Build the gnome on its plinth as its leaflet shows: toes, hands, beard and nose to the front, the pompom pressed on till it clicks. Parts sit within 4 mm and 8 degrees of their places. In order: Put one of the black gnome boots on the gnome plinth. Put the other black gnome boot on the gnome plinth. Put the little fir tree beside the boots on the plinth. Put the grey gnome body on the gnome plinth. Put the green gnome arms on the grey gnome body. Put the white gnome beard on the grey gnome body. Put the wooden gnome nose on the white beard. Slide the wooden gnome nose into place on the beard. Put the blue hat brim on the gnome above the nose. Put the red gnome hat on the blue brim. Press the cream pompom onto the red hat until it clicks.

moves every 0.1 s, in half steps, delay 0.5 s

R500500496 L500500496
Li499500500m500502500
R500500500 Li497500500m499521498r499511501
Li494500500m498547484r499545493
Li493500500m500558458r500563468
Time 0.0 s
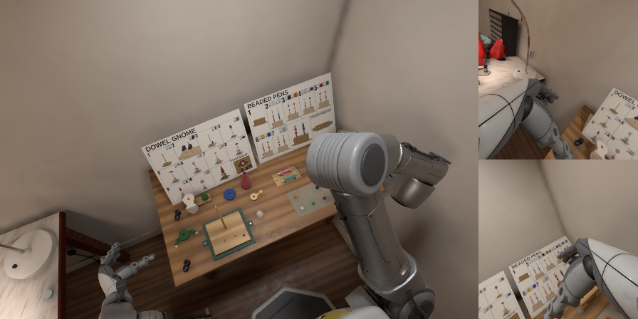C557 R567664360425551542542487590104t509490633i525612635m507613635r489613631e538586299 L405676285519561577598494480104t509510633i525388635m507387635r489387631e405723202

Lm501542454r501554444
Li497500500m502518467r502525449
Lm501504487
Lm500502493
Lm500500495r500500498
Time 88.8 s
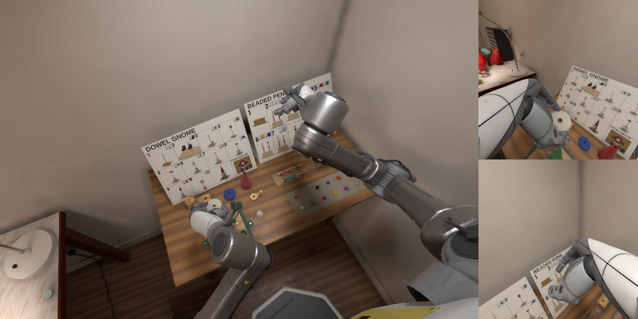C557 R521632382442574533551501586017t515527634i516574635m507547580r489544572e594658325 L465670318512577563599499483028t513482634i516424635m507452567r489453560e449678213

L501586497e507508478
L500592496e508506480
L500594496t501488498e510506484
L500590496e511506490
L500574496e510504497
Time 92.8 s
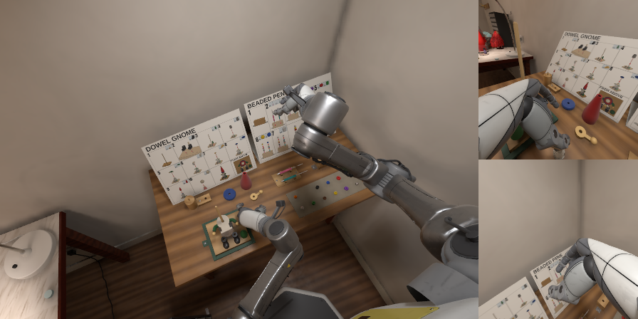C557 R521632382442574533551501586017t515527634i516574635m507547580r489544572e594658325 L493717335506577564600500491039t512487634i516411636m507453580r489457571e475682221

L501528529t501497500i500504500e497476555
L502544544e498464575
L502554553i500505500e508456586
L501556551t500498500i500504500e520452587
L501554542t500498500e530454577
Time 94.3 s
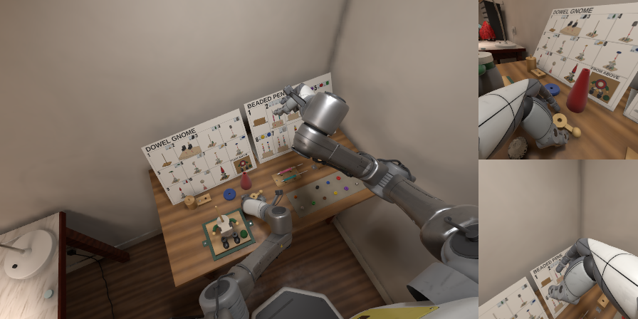C557 R521632381442574533551501586017t515527634i516574635m507547580r489544572e594658325 L494738353506577564600500491025t514479634i516423634m507453578r489457570e476668247

hold
hold
Lt501496500i500504500
Lt501495500i500505500
Lt501495500i500505500
Lt501496500i500505500
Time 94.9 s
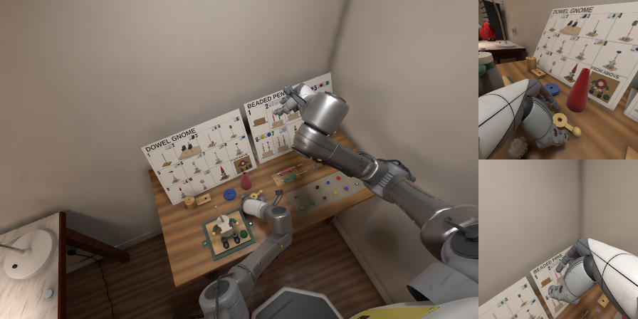C557 R521632381442574533551501586017t515527634i516574635m507547580r489544572e594658325 L495738353506577564600500491029t514480634i516418636m507453580r489457571e476668247

Lt501497500i500505500
Lt501497500i500505500
Lt501497500i500505500
Lt501497500i500505500
Lt500499500i500502499
Lt500495499i500506498m500500499r500500499
Lt501490498i501510497m500500496r500500497
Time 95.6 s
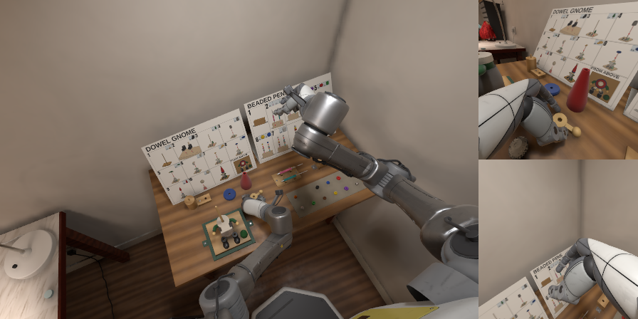C557 R521632381442574533551501586017t515527634i516574635m507547580r489544572e594658325 L495738353506577564600500491019t515474634i517425636m507453580r489457571e476668247

Lt501489497i502511497
Lt501488497i502511497m500500497r500500497
Lt500488497m500500497r500500497
Lt501489498m500500497r500500497
Lt501489498m500500497r500500497
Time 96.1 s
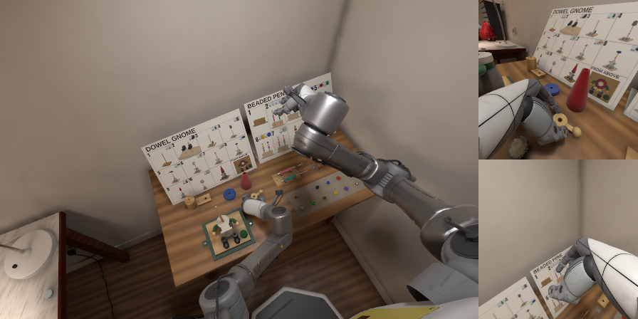C557 R521632381442574533551501586017t515527634i516574635m507547580r489544572e594658325 L495738353506577564600500491016t515473634i516429635m507453580r489457571e476668247

Lt501489497m500500497r500499497
L500486496t501489497m500500497r500499497
L500466496t501489497m500500497r500499497e485482519
L498444487502504499500t501489498m500500497e452472525
L496426475500508500500t501489498m500499497r500499498e429472516
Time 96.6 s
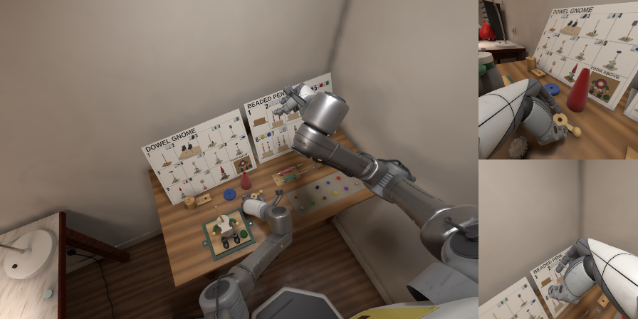C557 R521632381442574533551501586017t515527634i516574635m507547580r489544572e594658325 L495738353506577564600500491015t515472634i517430635m507452574r489457566e476668247

L496418457500514500500t501489498e433496483
L496414444500518500500t501488497r500498499e439512459
L495410437500518500500t501488497e437506460
L495408437501520502500t501488497e434492473
L496410439501520502500t501489497e435484479
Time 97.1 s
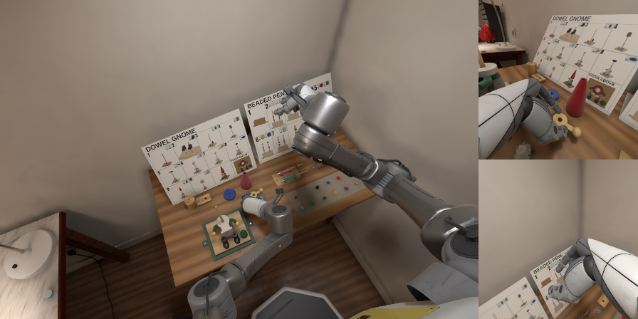C557 R521632382442574533551501586017t515527634i516574635m507547580r489544572e594658325 L495730352507576564599500489015t515472634i517430635m507452569r489455562e469666249

L496412439502520499500t501489497e439478482
L496412439502520499500t501489497e443476484
L495410437500520500500t501489498e446474487
L489410438500522500500t501489498e444468486
L480412438500524500500t501489498e435460482
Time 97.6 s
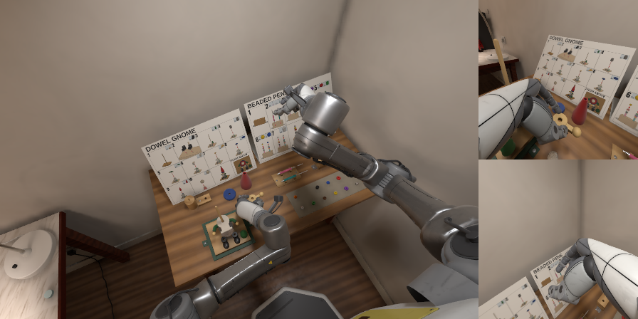C557 R521632381442574533551501586017t515527634i516574635m507547580r489544572e594658325 L494707337517577562596500473015t515472634i517430635m507451568r489453560e448666239

L459422447500528500500t501488497e417446470
L432436456500534500500t501488497e398426451
L410452470500538500500e388408431
L397466479500538500500t501489497e394396420
L393476485500536500500t501489497e409392419
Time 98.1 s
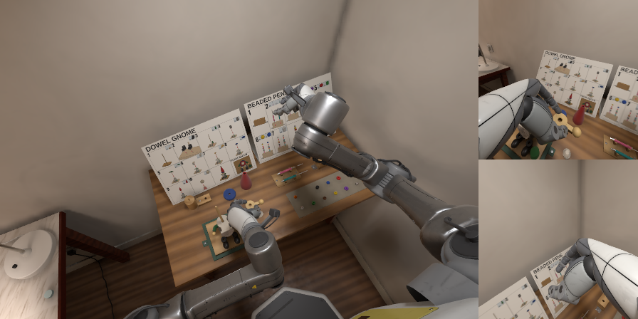C557 R521632381442574533551501586017t515527634i516574635m507547580r489544572e594658325 L492683322529576558590500456015t515472634i517430635m507451568r489453560e431660232

L395480489500534500500t501489498e428394425
L408482491502530499500t501488498e448406441
L428484492502524499500t501488498i501510498
L453492492502514499500t501488497
L478496496
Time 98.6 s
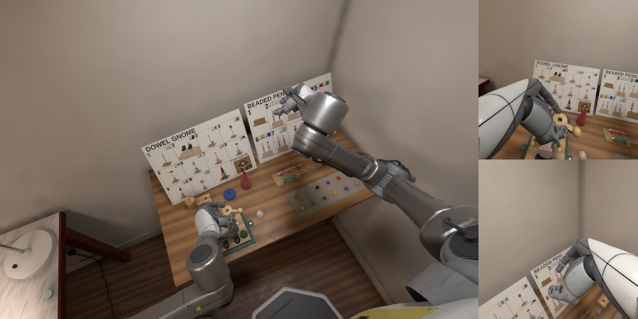C557 R520632381442574533551501586017t515527634i516574635m507547580r489544572e594658325 L472670313544577546572500431015t515472634i517430635m507451568r489453560e405640214

L494500496500502500500t501489497i501511497
Lt500490498i501512497
Lt501490498
L510502502t501490497
L530506514t501489497i502511497
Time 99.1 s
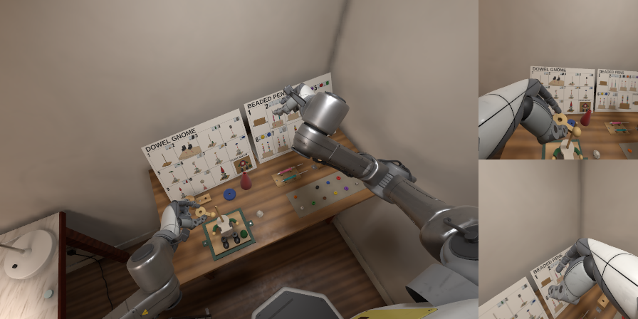C557 R521632381442574533551501586017t515527634i516574635m507547580r489544572e594658325 L455667311553577537557500418015t515471634i517429636m507451568r489453560e392620198

L545510526t501489497
L552516532t501489497e525534575
L541520524t500489497
L521522510t500489497
L505526497t500489497
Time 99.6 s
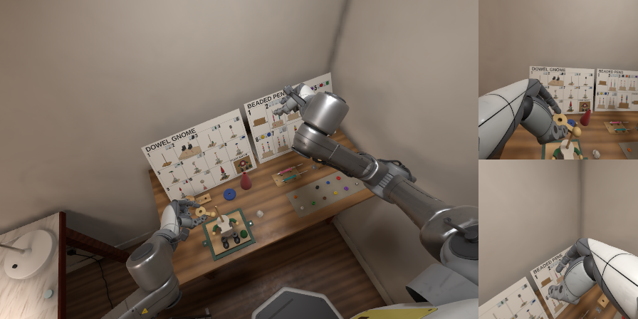C557 R521632381442574533551501586017t515527634i516574635m507547580r489544572e594658325 L456667312553577536556500417015t515472634i516429635m507452568r489453560e392619198

L499526494t500488497
L497536495t500488497
L501554497500502500500t500489498
L501572497t500489498e522540509
L498582496500502500500t500489498e526544507
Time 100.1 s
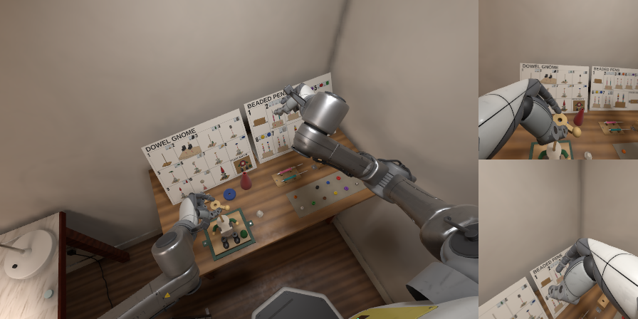C557 R521632382442574533551501586017t515527634i516574635m507547580r489544572e594658325 L465671319553577536556500417015t515472634i517430635m507452568r489453560e396627208

L500590496500504500500t500488497e531552504
L500590496t500488497e535556502
L500580496502502499500t500488497e532550506
L498562496t500489497e529538508
L498544496t500489497e523528510
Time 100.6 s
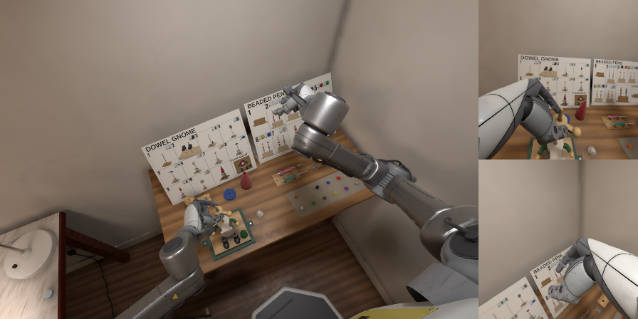C557 R521632381442574533551501586017t515527634i516574635m507547580r489544572e594658325 L465686319553577535556500417015t515472634i517430635m507452568r489453560e400635207

L498530496500500500500t500489497e518520513
L501520497t500489497
Lt500489497
Lt500489497
Lt500489498
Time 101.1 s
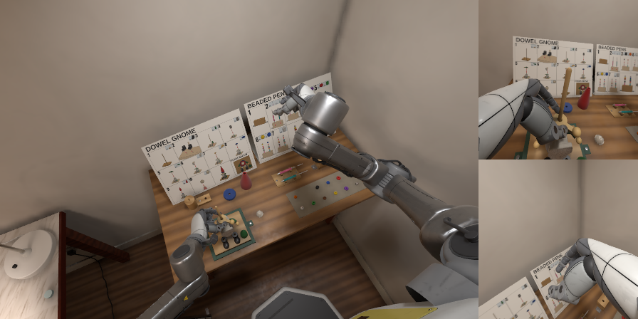C557 R521632381442574533551501586017t515527634i516574635m507547580r489544572e594658325 L465706318554577534553500415015t515472634i517429635m507452568r489453560e407647204

Lt500489498
Lt500489498
R498502492500498500500 Lt500491498i501508498
R492516480500494500500 Lt500497499i500503499
R484532465499488498500 L500500496t500501500i500499500
R475552447501482497500
R468566433501478497500e533534454 Lt500501500i500499500
R466574425501474497500e537534450 Lt500501500
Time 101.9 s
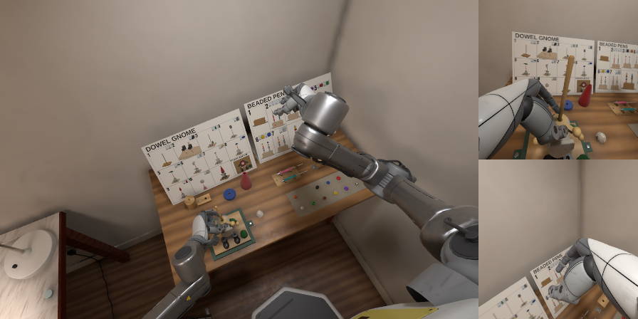C557 R521632381442574533551501586017t515527634i516574635m507547580r489544572e594658325 L465709318554577534553500415015t515472634i517429635m507452568r489453560e409650203

R466576425501474497500e536532448 Lt499503500i500497500
R465576423499474498500e534528449 Lt499506500i500492500m500501504r500501503
R465576423499472498500 L498496496i500492500m500501506r500501506
R466578425498472496500 L493478495i500495500m500500506
R464578426498474496500 L484460490t500501500m500500507r500501506
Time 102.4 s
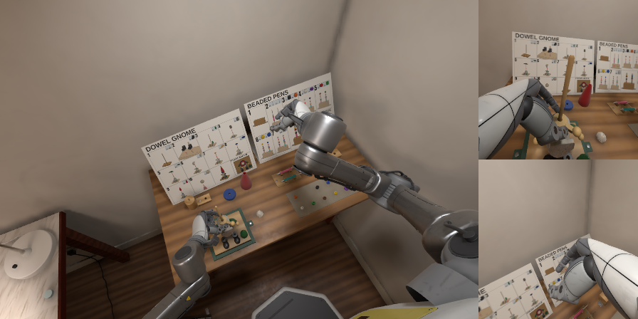C557 R516642371440575526540500592017t515527634i516574635m507547580r489544572e598664317 L465709318554577534553500415018t515473634i517427635m507452568r489453560e409650203

R464576426499474498500e526514459 L460454484500504500500m500500506r500502505
R463576424499474498500e529510465 L440460488502508499500m500501505r500502504
R463578424499472498500e525508469 L449486528501514497500
R464578426499472498500e519508472 L469516572501520497500r500500501
R467576431499474498500e514506475 L484538596501522497500
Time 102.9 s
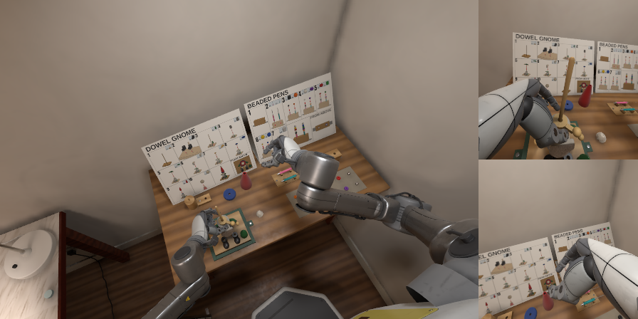C557 R507663352437577511517499599017t515527634i516574635m507547580r489544572e606672303 L465707318554577534553500415027t514479634i516419635m507452573r489454565e408649203

R469570435499476498500e508504480 L487546597501520497500
R476558445499480498500e505502488 L488556587503520496500
R483540457499486498500e504500498 L487564576504518498500
R490520476500492500500 L491570570502516499500
L493566564502514499500
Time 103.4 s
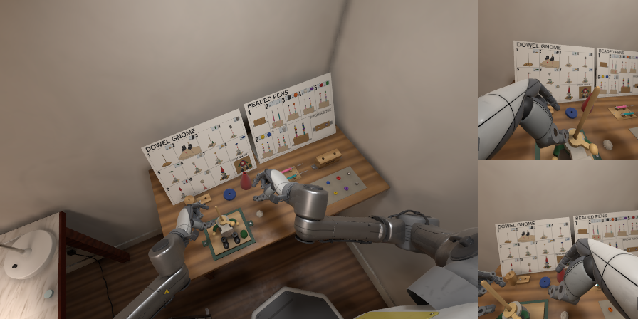C557 R497683332439579496493500600017t515527634i516574635m507547580r489544572e611677292 L455702323558576529545500411027t514479634i516419635m507453580r489456571e402638208

L495552552500510500500
L497534533501506502500
L500516513501504502500
hold
hold
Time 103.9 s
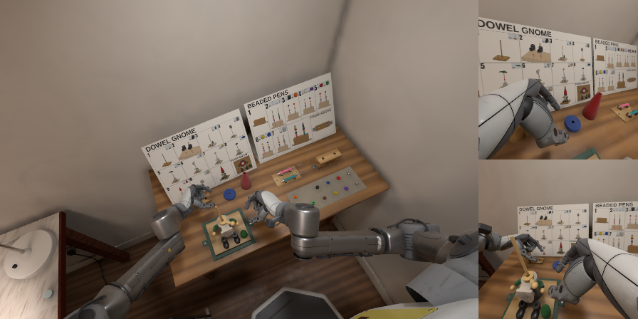C557 R491696320441580487478500598017t515527634i516574635m507547580r489544572e611678287 L452717346566573518528499404027t514479634i516419635m507453580r489456571e413639234

hold
hold
hold
R501502497
R501502497 L501500493
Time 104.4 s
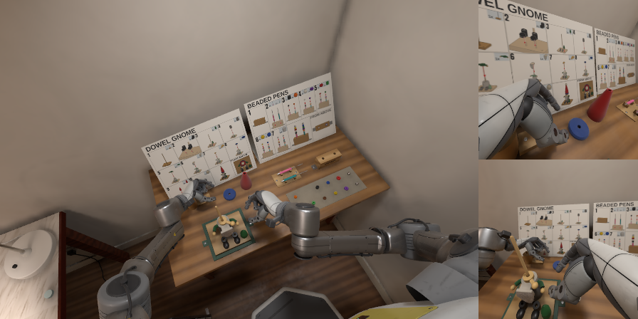C557 R492696320441580486478500598017t515527634i516574635m507547580r489544572e611678287 L451725355567573514521500402027t514479634i516419635m507453580r489456571e426642248

hold
R499500498
hold
hold
R478510491
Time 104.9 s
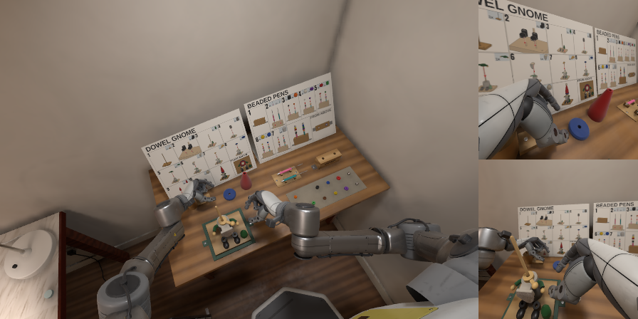C557 R492696320441580486478500598017t515527634i516574635m507547580r489544572e612678287 L451725355567573514521500402027t514479634i516419635m507453580r489456571e426642248

R455522487
R435536482502498499500
R429544480e438514502
R444546484
R470542490
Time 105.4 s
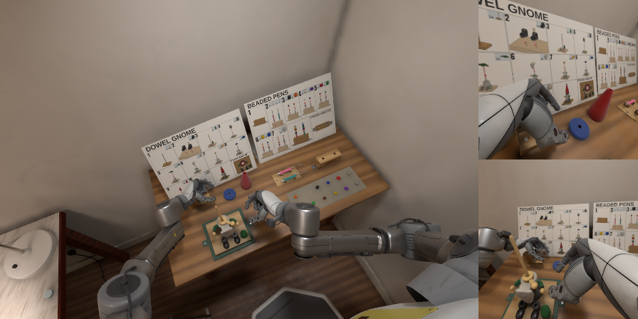C557 R492696320441580486478500598017t515527634i516574635m507547580r489544572e612678287 L451726355567573514522500402027t514479634i516419635m507453580r489456571e426642248

R490526494500500500500
hold
hold
hold
hold
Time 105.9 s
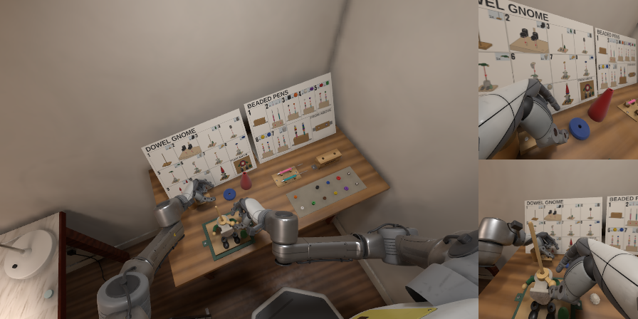C557 R477706317442580486477500597017t515527634i516574635m507547580r489544572e598682285 L451726355567573515522500402027t514479634i516419635m507453580r489456571e426642248

hold
hold
R498498496
hold
hold
hold
